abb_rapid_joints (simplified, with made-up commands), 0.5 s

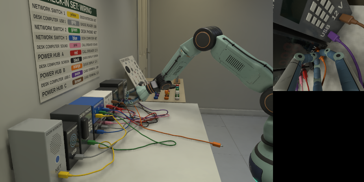R joints 34 36 91 -67 -37 -130, 650 -301 36, 87 3 -49, -49 -1 -87, 1, tips 0 -2 141, 10 4 145, -12 1 145. Torso joints 115. Base. Camera 354 903 381, 18 -96 -22, -98 -19 -1
MoveAbsJ [34.2,36.3,91.2,-67.4,-37.4,-129.8], v10, fine, tool0;
g_MoveTo 1.3;
Set_thumb [0.0,-2.3,141.5];
Set_index [10.5,4.3,145.0];
Set_middle [-12.2,1.4,144.8];
Set_torso [114.5];
Set_base [0.0,0.0,0.0];

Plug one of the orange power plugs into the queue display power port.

MoveAbsJ [34.2,35.8,91.6,-67.5,-37.5,-129.8], v10, fine, tool0;
g_MoveTo 8.7;
Set_thumb [0.0,-6.9,142.2];
Set_index [14.4,6.8,145.8];
Set_middle [-16.0,3.7,145.6];
Set_base [0.1,0.0,0.0];
